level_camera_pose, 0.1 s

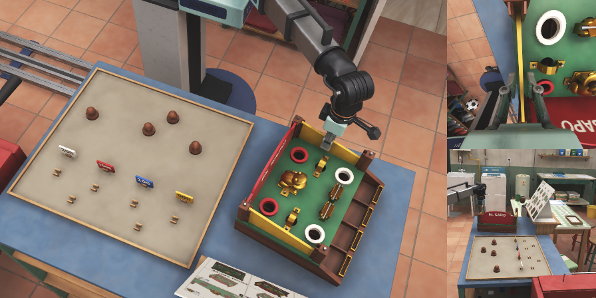R 324 1027 631, 0 100 0, -51 0 -86, 20. Base. Camera 1147, 3 86 50, 100 -4 0
R581757408500600500449500414020 B500500500

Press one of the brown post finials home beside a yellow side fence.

R581744408500600500449500414020
